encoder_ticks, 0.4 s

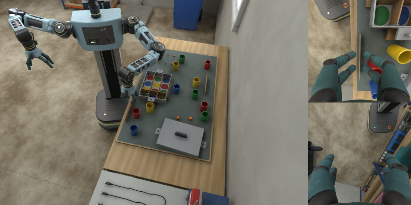R joints 49 112 -27 131 -64 97 120, 296 -371 232, 0 0 -100, 0 100 0, 112, tips 19 -66 131, 19 66 131, -19 66 131, -19 -66 131. L joints 77 34 -72 84 -102 99 118, 534 164 101, 0 0 -100, 34 94 0, 16, tips 19 16 131, 19 -16 131, -19 -16 131, -19 16 131. Torso joints 687. Base. Camera 1359 204 1135, -60 8 -80, 13 99 1
2600,3318,1736,3544,1321,3153,3408,112,19,-66,131,19,66,131,-19,66,131,-19,-66,131,2924,2437,1229,3008,885,3176,3387,16,19,16,131,19,-16,131,-19,-16,131,-19,16,131,687,0,0,2048

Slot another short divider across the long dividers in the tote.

2599,3317,1737,3544,1320,3153,3408,112,19,-66,131,19,66,131,-19,66,131,-19,-66,131,2884,2437,1211,2995,861,3126,3370,17,19,16,131,19,-17,131,-19,-16,131,-19,16,131,687,0,0,2048
